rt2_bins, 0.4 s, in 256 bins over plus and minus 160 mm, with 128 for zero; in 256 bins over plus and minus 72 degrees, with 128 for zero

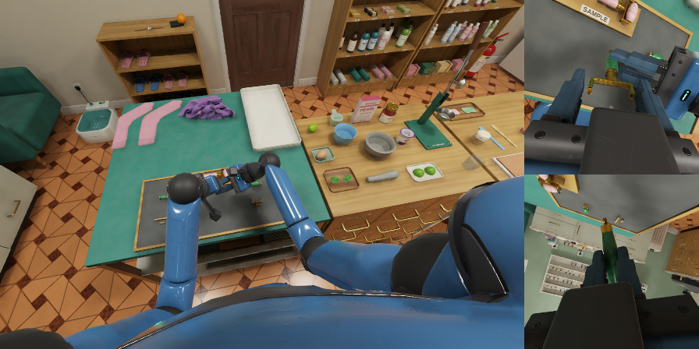R 521 60 148, 5 84 -53, -87 -22 -44, 17. L 483 80 213, 47 -12 -87, 15 -96 22, 64. Base. Camera 99 -15 839, 54 -12 -83, -21 -98 0

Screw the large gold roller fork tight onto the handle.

0 128 128 128 128 128 128 255 129 128 126 128 128 128 146 128 128 128
